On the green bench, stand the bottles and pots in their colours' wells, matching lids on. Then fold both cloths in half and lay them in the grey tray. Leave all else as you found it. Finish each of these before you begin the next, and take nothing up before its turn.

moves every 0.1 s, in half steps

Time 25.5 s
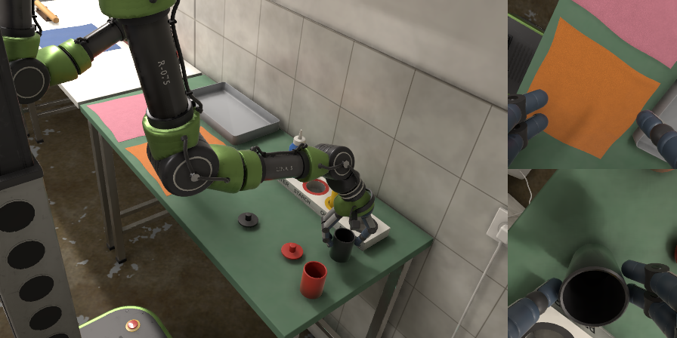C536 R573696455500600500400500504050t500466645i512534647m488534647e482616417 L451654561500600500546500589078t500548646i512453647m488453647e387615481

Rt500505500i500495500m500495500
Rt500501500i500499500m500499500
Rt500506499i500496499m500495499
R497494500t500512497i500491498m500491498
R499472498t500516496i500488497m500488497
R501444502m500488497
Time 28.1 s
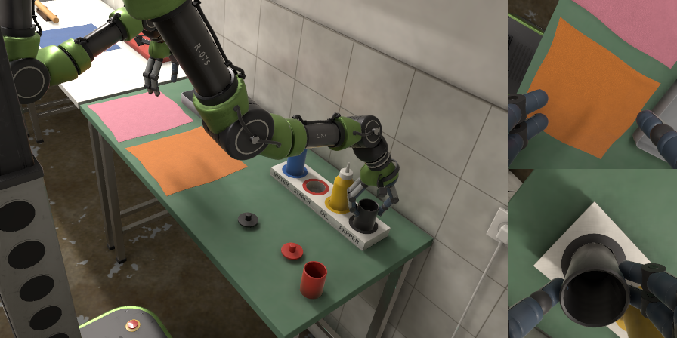C536 R591690477499600499400499504044t500470645i512531646m488531647e505607433 L451654561500600500546500589078t500548646i512453647m488453647e387615481

R499530498
R499522498
R497514500
R499506498
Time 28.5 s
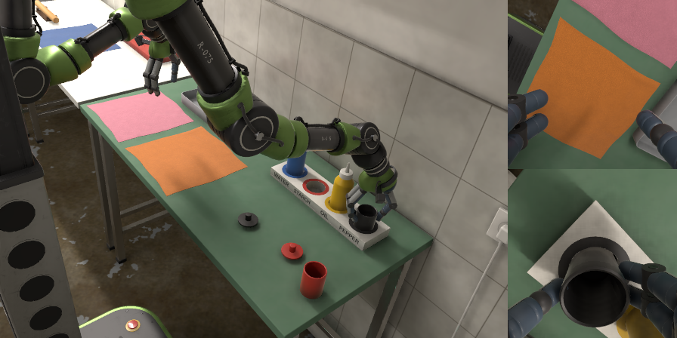C536 R591695477499600499400499504044t500470645i512531646m488531647e506606434 L451654561500600500546500589078t500548646i512453647m488453647e387615481

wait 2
Rt500511497i500490498m500490498
Rt500504499i500497499m500497499
Rt500499500i500501500m500501500
Rt500498500i500502500m500502500
Rt500497500i500503500m500503500
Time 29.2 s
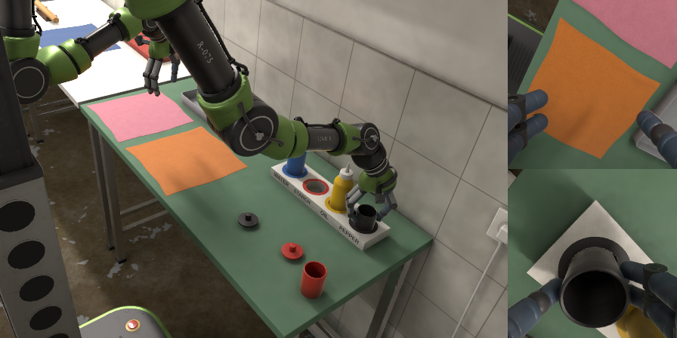C536 R591695477499600499400499504047t500468645i512532646m488532647e506606435 L451654561500600500546500589078t500548646i512453647m488453647e387615481

Rt500496500i500504500m500504500
Rt500487500i500512500m500512500
Rt500487500i500512500m500512500
hold
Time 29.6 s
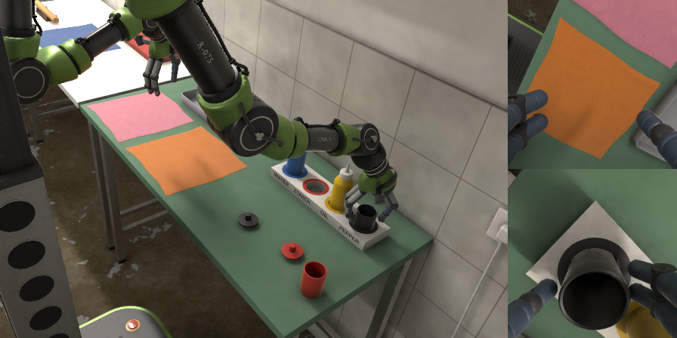C536 R591695477499600499400499504061t500461645i512539646m488539647e506606434 L451654561500600500546500589078t500548646i512453647m488453647e387615481

Rt500496500
hold
hold
R500494500
R499468498
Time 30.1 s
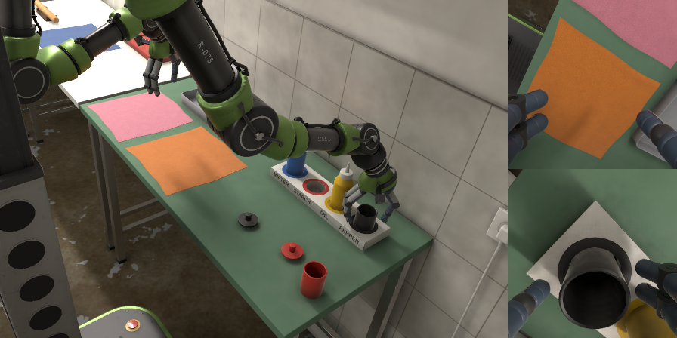C536 R591694477499600499400499504075t500454645i512545646m488545646e506606434 L451654561500600500546500589078t500548646i512453647m488453647e387615481

R498438494
R482412473
R461404449
R436422418
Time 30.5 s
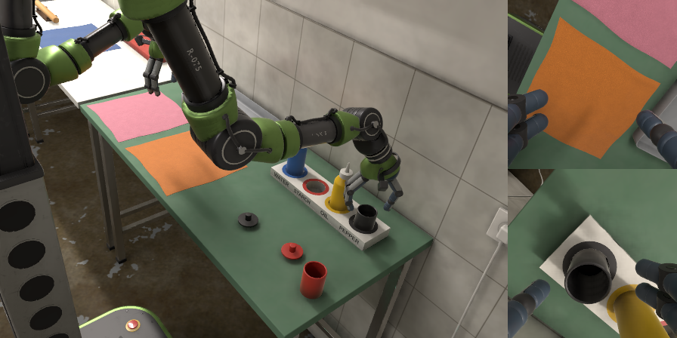C536 R588680472500600499400500504075t500454645i512545646m488545646e499610429 L451654561500600500546500589078t500548646i512453647m488453647e387615481

R417450397
R407482382501502502500
R403502377
R405516376
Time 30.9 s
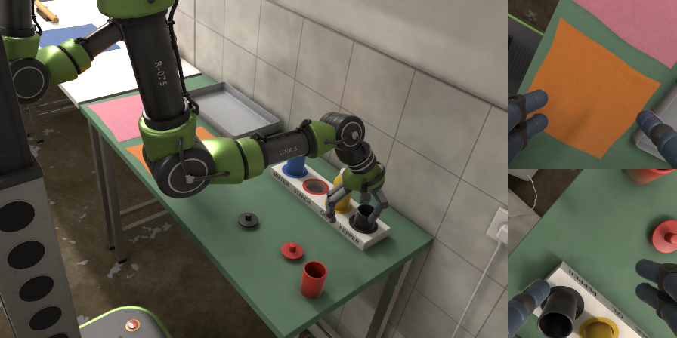C536 R572677452500600500400500504075t500454645i512545646m488545646e480616416 L451654561500600500546500589078t500548646i512453647m488453647e387615481

R407524379500500500500
R408530383
R414532389
R431528412
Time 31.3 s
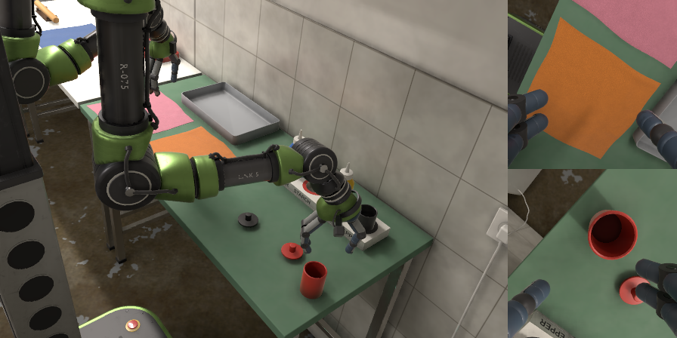C536 R557682432500600501400500504075t500454645i512545646m488545646e460617407 L451654561500600500546500589078t500548646i512453647m488453647e387615482

R450522437
R474512467
R487506485
hold
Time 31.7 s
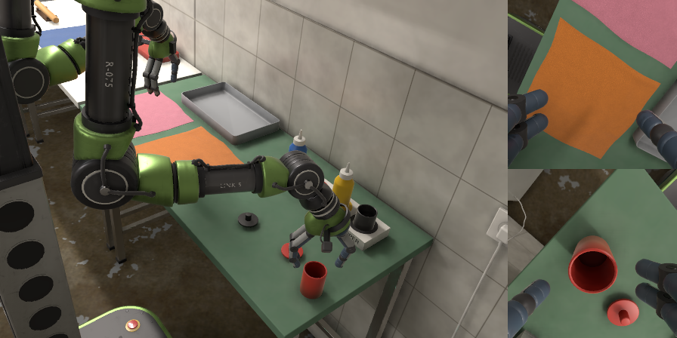C536 R552684426500600500400500504075t500454645i512545646m488545646e452616406 L451654561500600500546500589078t500548646i512453647m488453647e387615482

hold
hold
R497518500t500505500i500495500m500496500
R498538501t500506500m500495500
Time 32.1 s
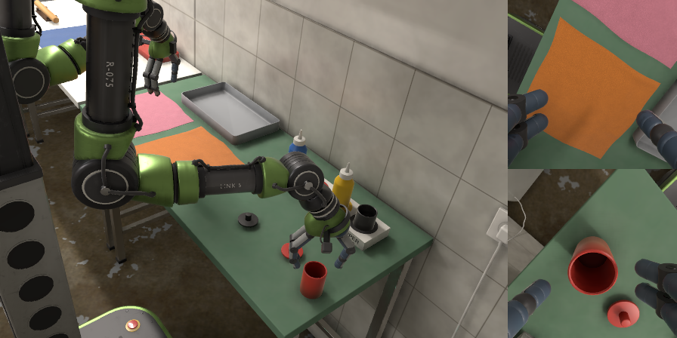C536 R552685426500600500400500504074t500455645i512545646m488545646e452616406 L451654561500600500546500589078t500548646i512453647m488453647e387615482

R500554500i500494500m500495500
R500552500t500505500i500495500m500495500
R500542500t500505500i500495500m500495500
R499530498t500505500i500495500m500495500
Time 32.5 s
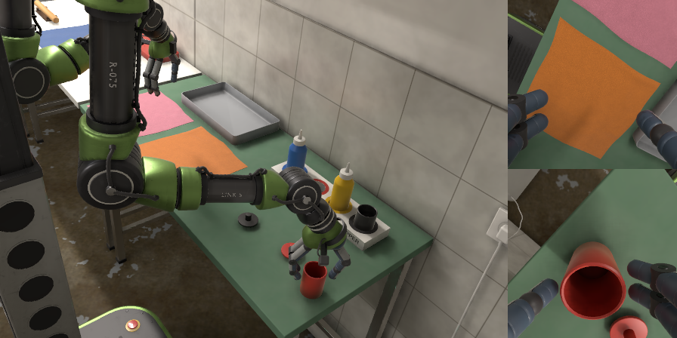C536 R553694427499600500400499504059t500462645i512538646m488538647e454616407 L451654561500600500546500589078t500548646i512453647m488453647e387615482

Rt500505500i500495500m500495500
Rt500505500i500495500m500495500
Rt500505500i500495500m500495500
Rt500504500i500495500m500495500
Rt500504500i500495500m500495500
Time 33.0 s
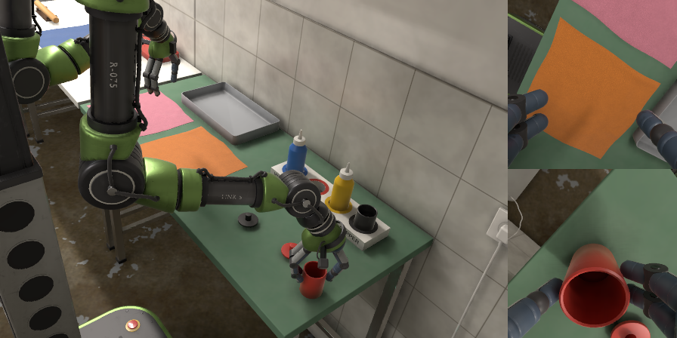C536 R553696426500600500400500504047t500468645i512531646m488532647e455616407 L451654561500600500546500589078t500548646i512453647m488453647e387615482

Rt500499500i500500501m500495500
Rt500505499i500497499m500497499
R497496500t500511497i500493498m500493498
R495472507t500517496i500488498m500490498
R494446521i500489498m500489498
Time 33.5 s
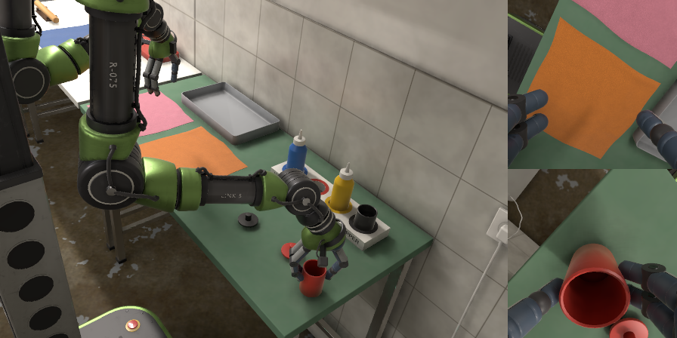C536 R552693427500600500400500504044t500470645i512531646m488531646e454616406 L451654561500600500546500589078t500548646i512453647m488453647e387615482

R489430557i500488498m500488498
R482430598m500487497
R477440629
R479450643
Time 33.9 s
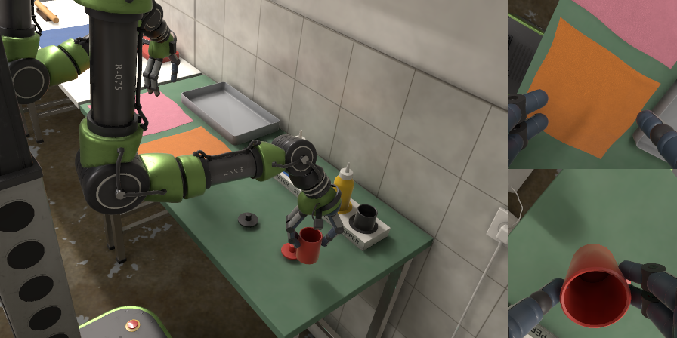C536 R550682444500600500400500504044t500470645i512531647m488531646e456616404 L451654561500600500546500589078t500548646i512453647m488453647e387615482

R480462648
R483472651500500500500
R484478652
R490482652
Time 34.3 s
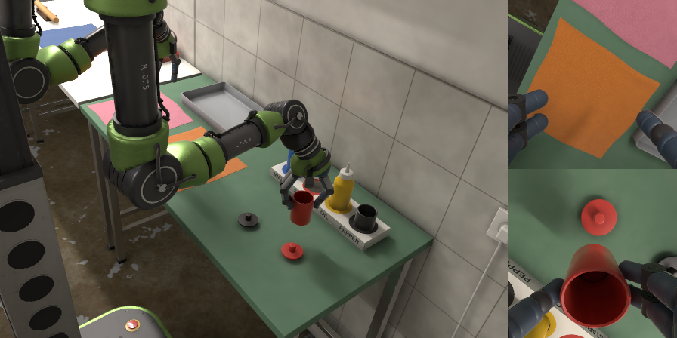C536 R547677470500600499400500504044t500470645i512531647m488531646e467617408 L451654561500600500546500589078t500548646i512453647m488453647e387615482

R497488654
R504494653
R517502650
R533512644
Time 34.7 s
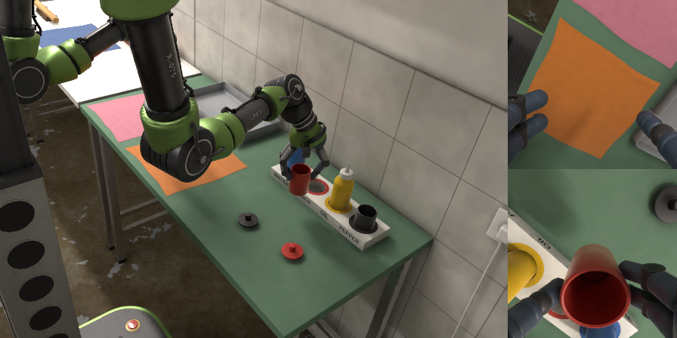C536 R548677493500600499400500504044t500470645i512531647m488531646e479616425 L451654561500600500546500589078t500548646i512453647m488453647e387615482

R557526623
R576536596
R573538556
R557532522
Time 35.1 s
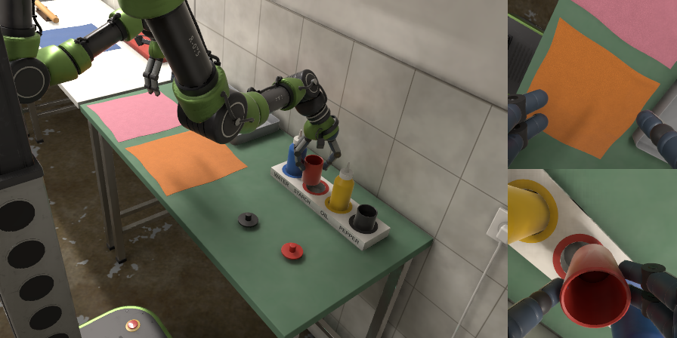C536 R560683512500600499400500504044t500470645i512531647m488531646e493608444 L451654562500600500546500589078t500548646i512453647m488453647e387615481

R533520501
hold
hold
R499498498502500499500
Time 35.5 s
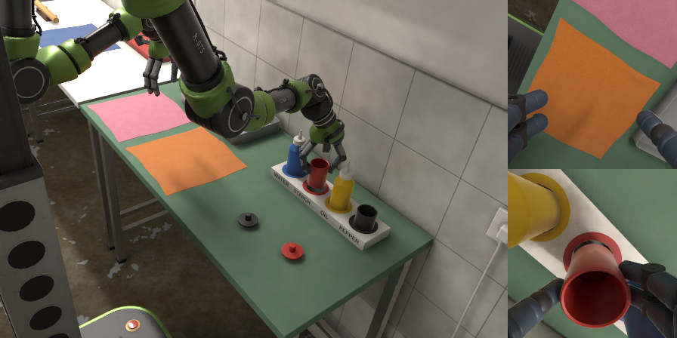C536 R563685512500600500400500504044t500470645i512531647m488531646e496606447 L451654561500600500546500589078t500548646i512453647m488453647e387615481

hold
R499500498
R502504499500500503500
R502508499
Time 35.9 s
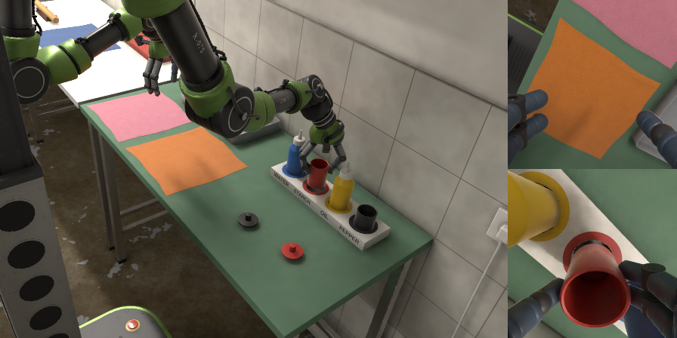C536 R563686512499600500400499504044t500470645i512531647m488531646e496606447 L451654561500600500546500589078t500548646i512453647m488453647e387615481

R503510500500500503500
R502516499
R502522499
R499528498
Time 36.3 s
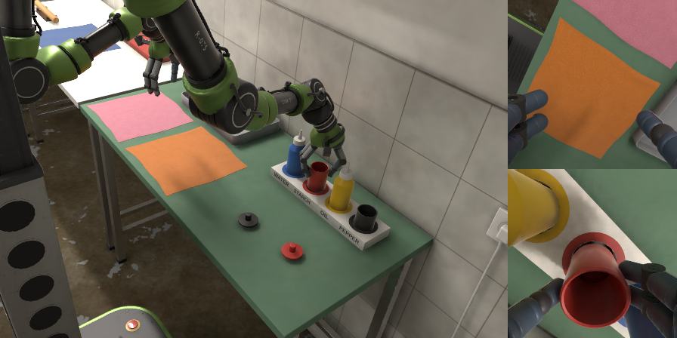C536 R564689513499600500400499504044t500470645i512531647m488531646e497604448 L451654561500600500546500589078t500548646i512453647m488453647e387615481

R499532498
R497530497
R499522498
R499514498
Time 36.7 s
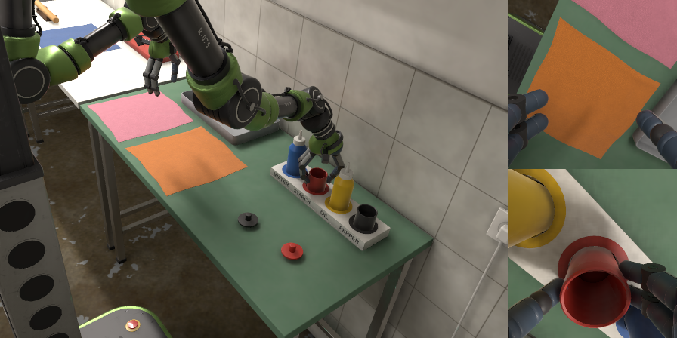C536 R564694513499600500400499504044t500470645i512531647m488531646e499603450 L451654561500600500546500589078t500548646i512453647m488453647e387615481

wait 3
Rt500510498i500491498m500490498
Rt500504499i500497499m500497499
Rt500499500i500501500m500501500
Rt500498500i500502500m500502500
Rt500497500i500503500m500503500
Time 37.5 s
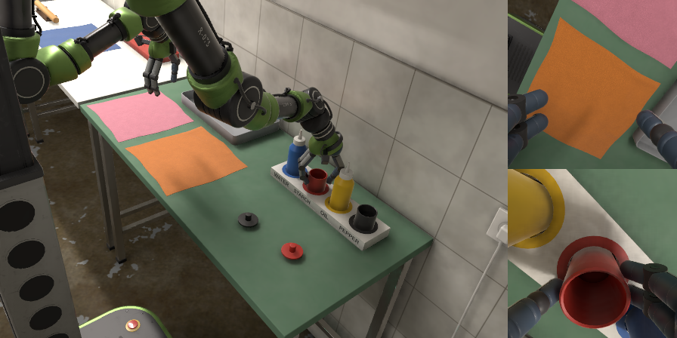C536 R564695513499600500400499504048t500468645i512532646m488533646e499602451 L451654561500600500546500589078t500548646i512453647m488453647e387615481

Rt500496500i500504500m500504500
Rt500488500i500511500m500511500
Ri500509500m500509500
Rt500492501i500507500
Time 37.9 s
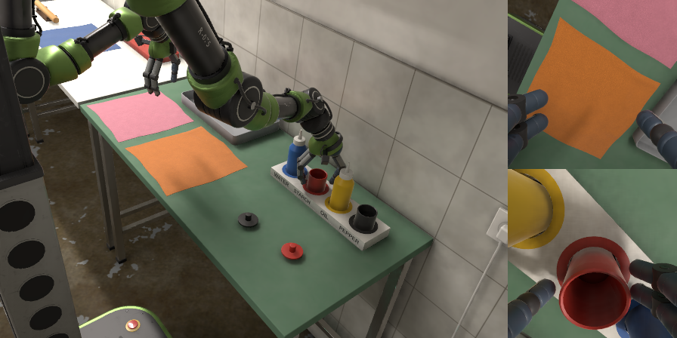C536 R564695513499600500400499504067t500457645i512541647m488542646e499602451 L451654561500600500546500589078t500548646i512453647m488453647e387615481

hold
R499494498
R499472498
R496446495
R481420485
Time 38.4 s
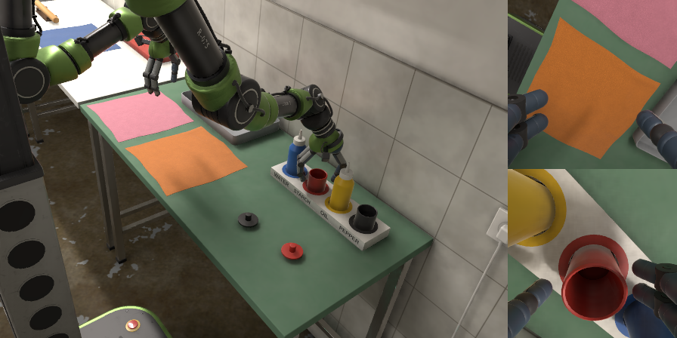C536 R564691513499600500400499504070t500456646i512543646m488543646e498604449 L451654561500600500546500589078t500548646i512453647m488453647e387615481

R457412469
R424434447
R398466430
R383502419
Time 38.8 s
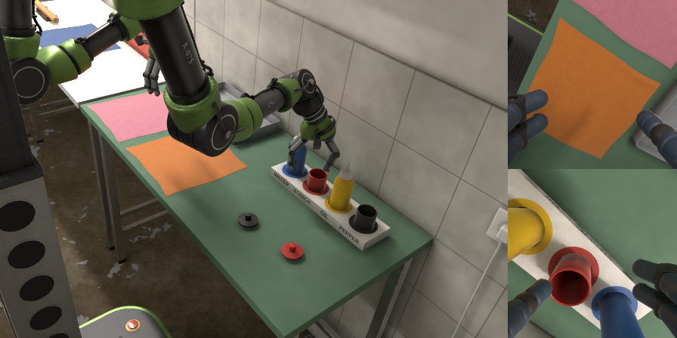C536 R553679506499600500400499504070t500456646i512543646m488543646e487612436 L451654561500600500546500589078t500548646i512453647m488453647e387615481

R379524417
R381540419
R383550419500500500500
R389554422
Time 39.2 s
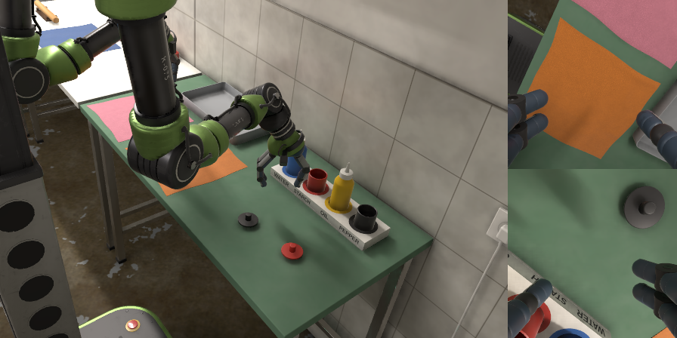C536 R533685492499600500400499504070t500456646i512543646m488543646e473617418 L451654561500600500546500589078t500548646i512453647m488453647e387615481

R396554427
R416546441500500500500
R439534458
R467518478
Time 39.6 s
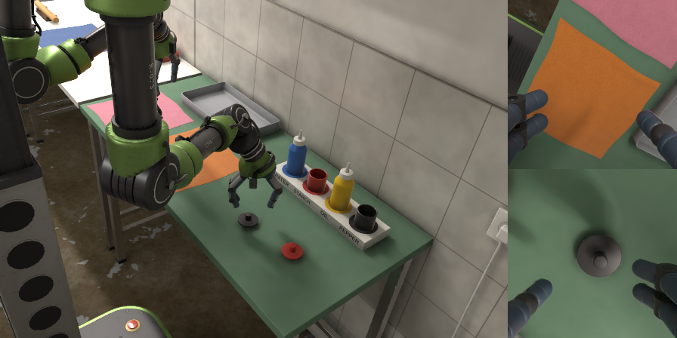C536 R517693481500600500400500504070t500456646i512543646m488543646e466617405 L451654561500600500546500589078t500548646i512453647m488453647e387615482

R486508491
hold
R499500498
hold
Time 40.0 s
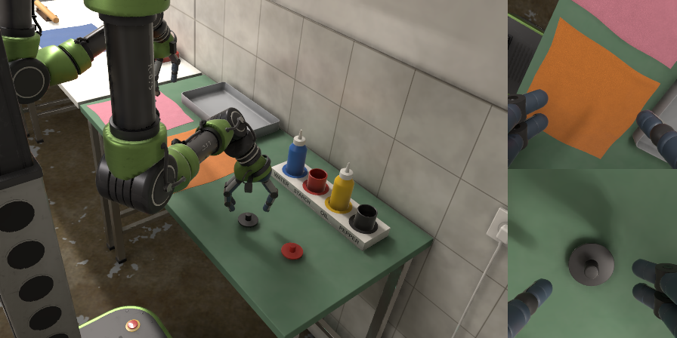C536 R516694480499600500400499504070t500456646i512543646m488543646e466617404 L451654561500600500546500589078t500548646i512453647m488453647e387615482

R499502498t500504500i500496500m500496500
R502518499t500512500i500488500m500488500
R503536497500500497500i500488500m500488500
R503540497t500512500i500488500m500488500
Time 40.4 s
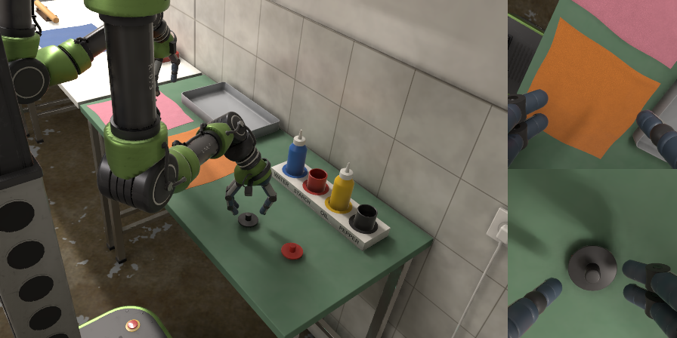C536 R516698480500600500400500504050t500466646i512533647m488533646e466617404 L451654561500600500546500589078t500548646i512453647m488453647e387615482

R502532499t500512500i500488500m500488500
R502516499t500512500i500489500m500488500
Rt500505499i500497500m500497500
Rt500503500i500498500m500498500
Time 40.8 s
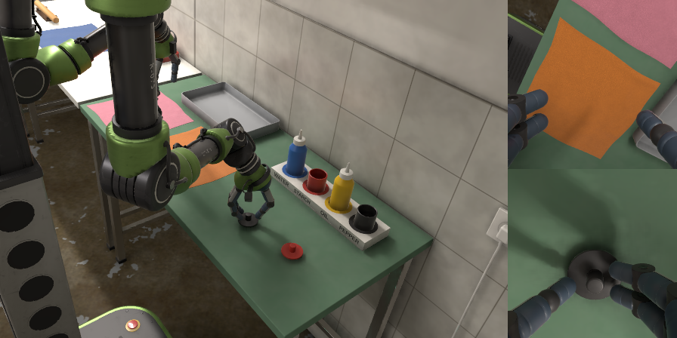C536 R517701480500600500400500504030t500477645i512523647m488523646e467617406 L451654561500600500546500589078t500548646i512453647m488453647e387615482

Rt500504499i500497500m500498500
Rt500510497i500492498m500493498
Rt500505500i500495500m500495500
Rt500503501i500496500m500496500
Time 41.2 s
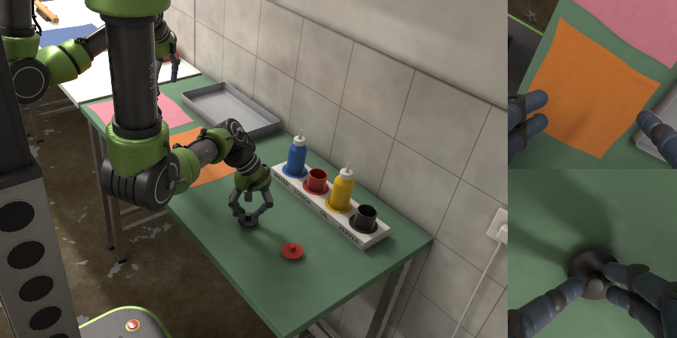C536 R517701480500600500400500504018t500483644i512518646m488518646e467617406 L451654561500600500546500589078t500548646i512453647m488453647e387615482

R499500498500500503500t500501502i500497501m500497501
Rt500503501i500496501m500496501
Rt500505500i500495500m500496500
Rt500506500i500495500m500495500
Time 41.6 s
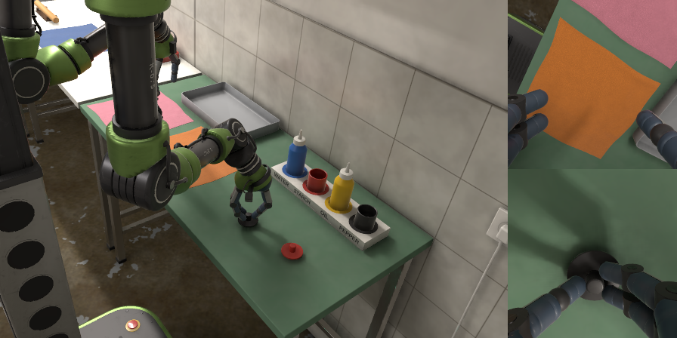C536 R516701480499600500400499504011t500486646i512514647m488515647e467617406 L451654561500600500546500589078t500548646i512453647m488453647e387615482

Rt500506500i500494500m500495500
Rt500501500i500495500m500495500
Rt500503499i500498499m500498499
Rt500508496i500495497m500495497
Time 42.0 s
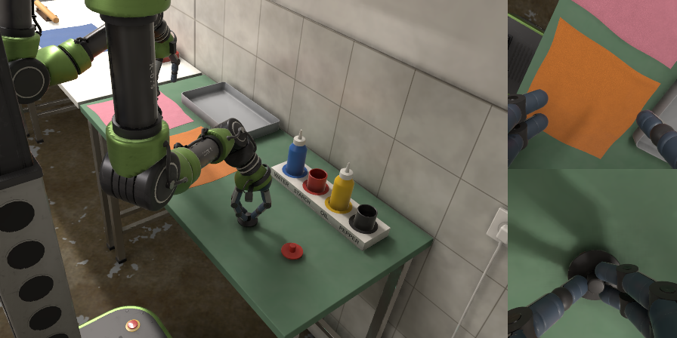C536 R516701480499600500400499504007t500488646i512511647m488513647e467617406 L451654561500600500546500589078t500548646i512453647m488453647e387615482

Rt500513494i500492496m500492496
Rt500514493i500491496m500490496
hold
Rt500512495i500490496
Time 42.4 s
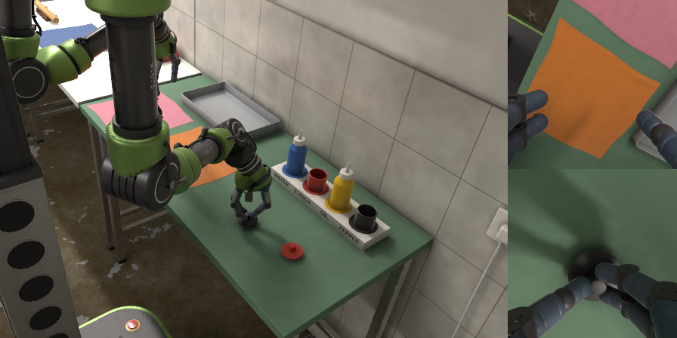C536 R516701480499600500400499504004t500490645i512511646m488513646e467617406 L451654561500600500546500589078t500548646i512453647m488453647e387615482

R502494499t500511495m500490496
R509472498
R523448496
R559426494
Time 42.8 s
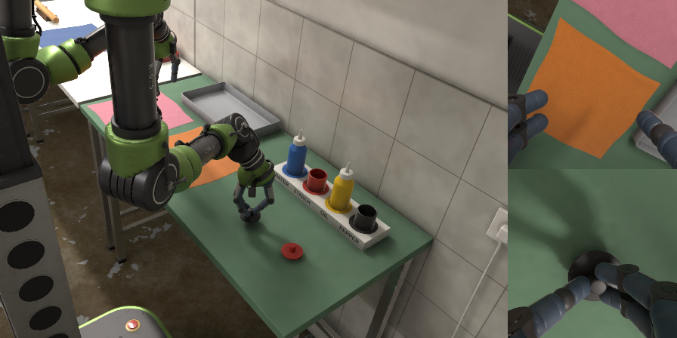C536 R519696480499600500400499504004t500490645i512511646m488513646e466617405 L451654561500600500546500589078t500548646i512453647m488453647e387615482

R593420493
R621420495
R632424493
R638430493
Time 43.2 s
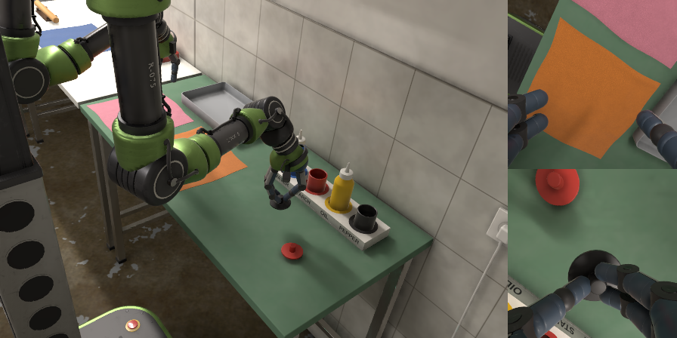C536 R539683479499600500400499504004t500490645i512511646m488513646e469617410 L451654561500600500546500589078t500548646i512453647m488453647e387615482

R639436492
R641442494500498497500
R642448492
R645458492
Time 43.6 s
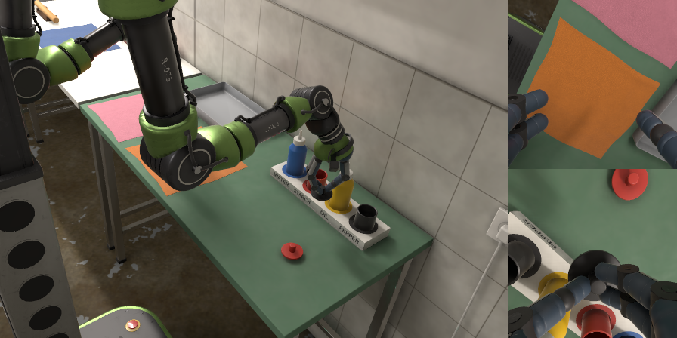C536 R564673478499600500400499503004t500490645i512511646m488513646e480616420 L451654561500600500546500589078t500548646i512453647m488453647e387615481

R645470492
R639498492
R624526492
R585546494
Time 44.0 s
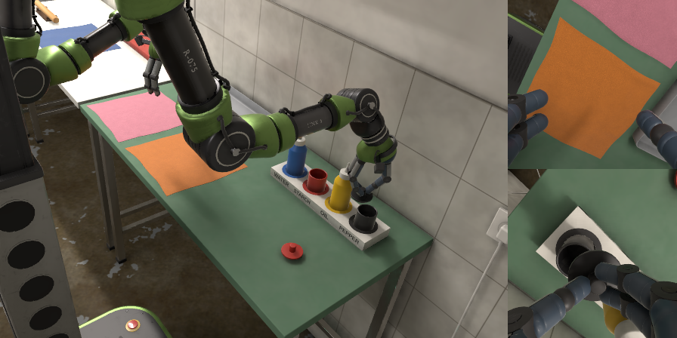C536 R588674476499600500400499503004t500490645i512511646m488513646e497611429 L451654561500600500546500589078t500548646i512453647m488453647e387615481

R544550496
R511534498
R497516500
hold
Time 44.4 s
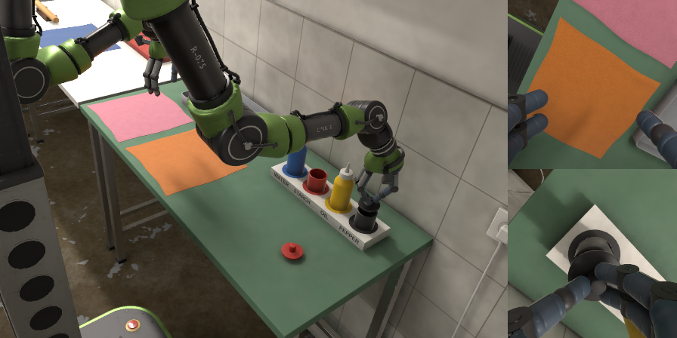C536 R591679476500600500400500503004t500490645i512511646m488513646e502609431 L451654561500600500546500589078t500548646i512453647m488453647e387615481

hold
hold
R503506503493500501500
R502512506487500503500
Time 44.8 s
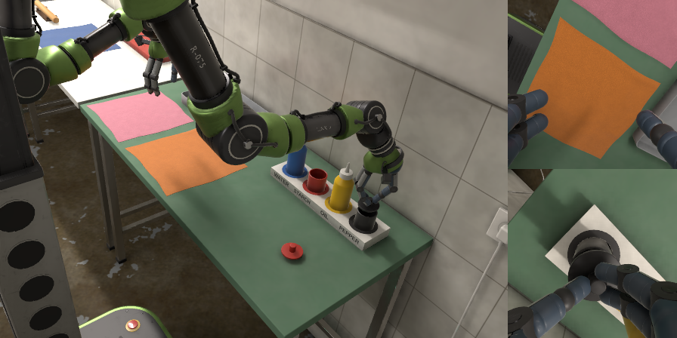C536 R591680477499600498400499503004t500490645i512511646m488513646e502609431 L451654561500600500546500589078t500548646i512453647m488453647e387615481

R502514506487500503500
R500514503
R498516501t500510496m500489496
R497518500
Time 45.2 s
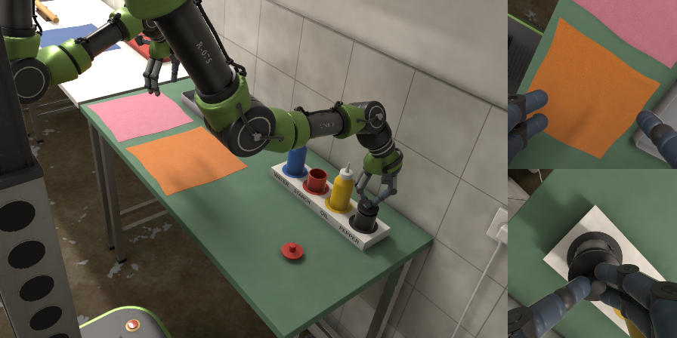C536 R592683477498600494400498504004t500490645i512511646m488512646e505606435 L451654561500600500546500589078t500548646i512453647m488453647e387615481

R497516500
R499512498
R499506498
R499504498
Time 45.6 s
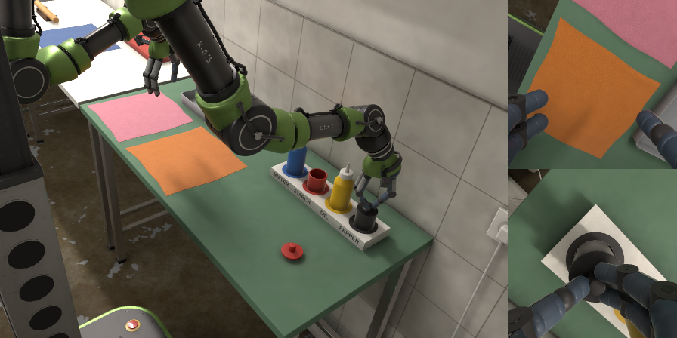C536 R592685477498600494400498503004t500490645i512511646m488512646e506606435 L451654561500600500546500589078t500548646i512453647m488453647e387615481

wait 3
R499498498
hold
R499500498
hold
Rt500507498i500494498m500494498
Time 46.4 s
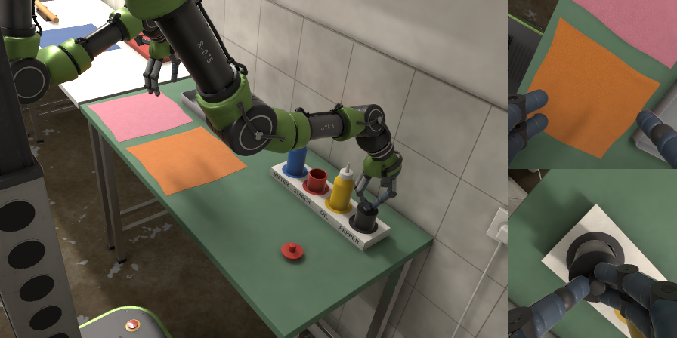C536 R592685477498600494400498503004t500490645i512511646m488512646e506606435 L451654561500600500546500589078t500548646i512453647m488453647e387615481

Rt500501500i500499500m500499500
Rt500499500i500501500m500501500
Rt500498500i500503500m500503500
Rt500497500i500504500m500504500
Rt500493500i500507500m500507500
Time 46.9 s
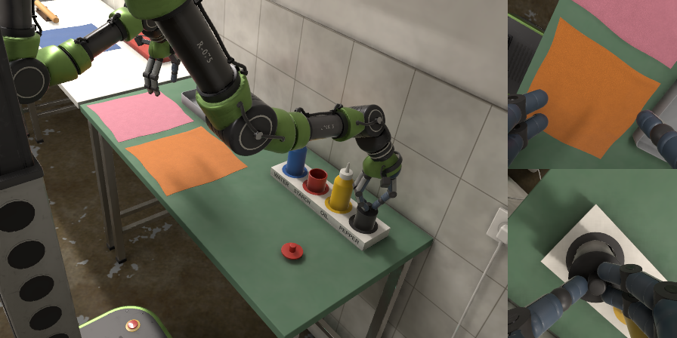C536 R592685477498600494400498503011t500487646i512514647m488515646e506606435 L451654561500600500546500589078t500548646i512453647m488453647e387615481

Rt500484500i500516500m500516500
Rt500486500i500513500m500511500
Ri500509500
Ri500503500
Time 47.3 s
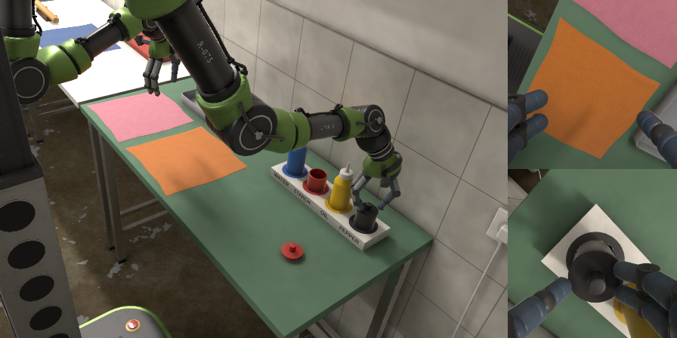C536 R592685477498600494400498503038t500472646i512527647m488527646e506606435 L451654561500600500546500589078t500548646i512453647m488453647e387615481

hold
hold
R496488498
R489466494
R466448482502500499500
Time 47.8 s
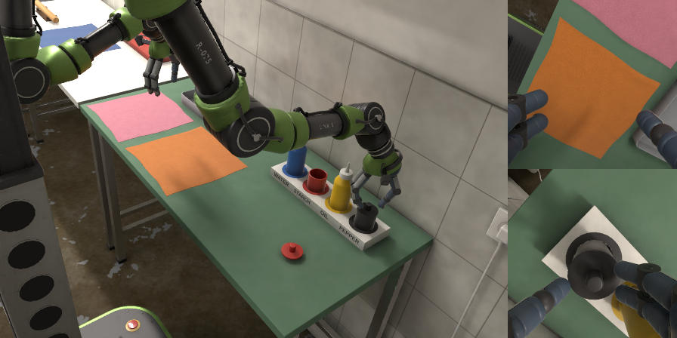C536 R591682477498600494400498504038t500472646i512527647m488527646e505607434 L451654561500600500546500589078t500548646i512453647m488453647e387615481

R427448463
R389464446504500499500
R365488435504500499500
R357510431504502499500
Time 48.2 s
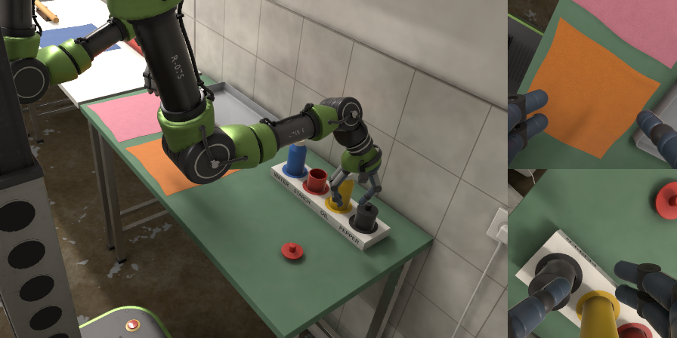C536 R573677468499600496400500503038t500472646i512527647m488527646e488614424 L451654561500600500546500589078t500548646i512453647m488453647e387615481

R357532431504502499500
R364550433504502499500
R374568438504500499500
R396574448
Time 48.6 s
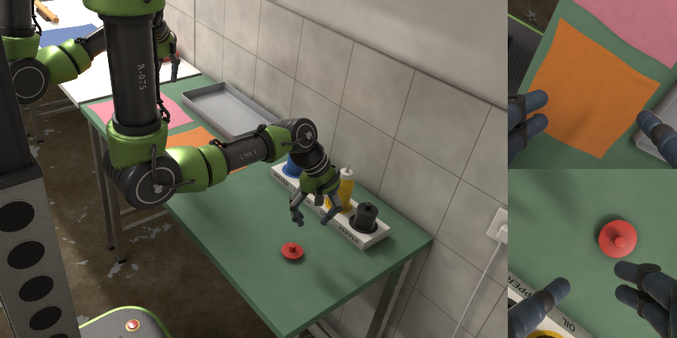C536 R550686457501600499400501504038t500472646i512527647m488527646e466617409 L451654561500600500546500589078t500548646i512453647m488453647e387615482

R429570464503500500500
R462554480
hold
R495512497
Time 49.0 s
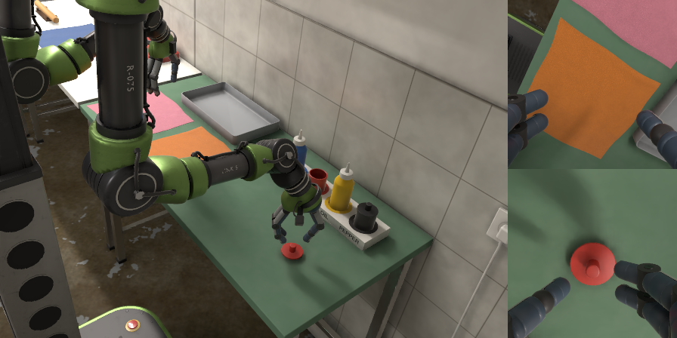C536 R543694454501600500400501504038t500472646i512527647m488527646e460617403 L451654561500600500546500589078t500548646i512453647m488453647e387615482

hold
hold
hold
R502518499501500502500t500505500i500495500m500495500
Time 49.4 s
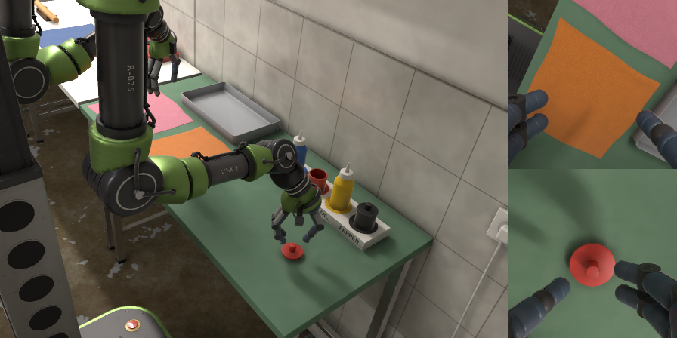C536 R543694454500600500400500504038t500472646i512527647m488527646e460617403 L451654561500600500546500589078t500548646i512453647m488453647e387615482

R504536499
R504542499t500505500i500495500
R503532500t500505500i500495500m500495500
R500518500t500505500i500495500m500495500
